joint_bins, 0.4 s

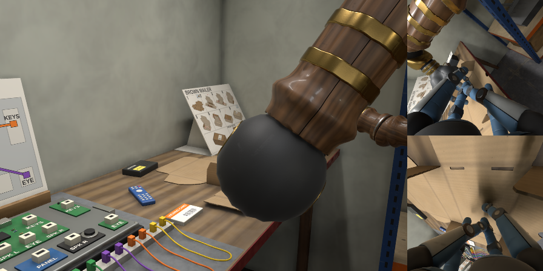R joints -18 7 36 100 22 -94 -157, 644 -261 42, 29 37 -88, -80 60 -1, 0, tips 0 26 161, 30 7 188, -1 35 190, -32 4 190. L joints 54 37 -116 108 61 -30 44, 476 -198 133, 13 -89 -44, -97 -3 -23, 0, tips 0 -26 162, 32 -6 189, -1 -34 190, -49 3 192. Torso joints 444. Base. Camera 92 731 401, 63 -75 -22, -77 -64 1

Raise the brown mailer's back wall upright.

128 128 128 128 128 128 128 0 128 128 128 125 127 128 128 128 128 128 128 128 107 143 165 101 211 122 96 0 128 128 128 128 128 128 128 128 128 131 126 127 128 128 128 128
